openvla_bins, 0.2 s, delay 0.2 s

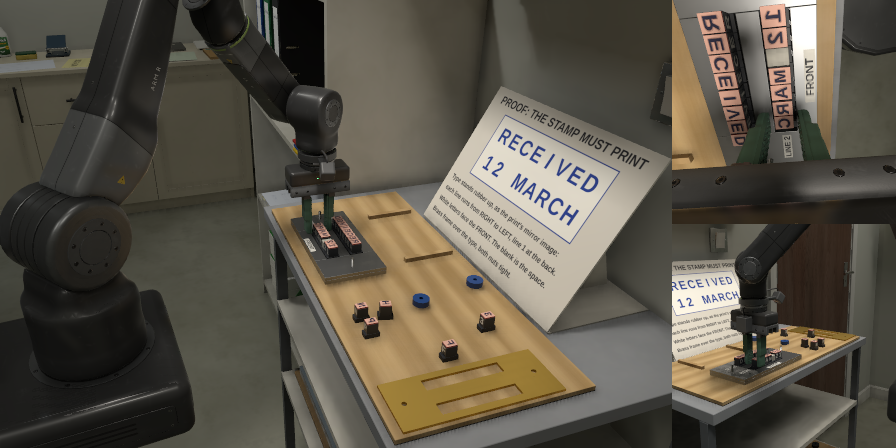R -34 1 1105, 0 89 46, -95 14 -28, 27. Base. Camera 554, 0 -89 -46

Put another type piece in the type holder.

128 119 123 128 128 128 63 128 128 128
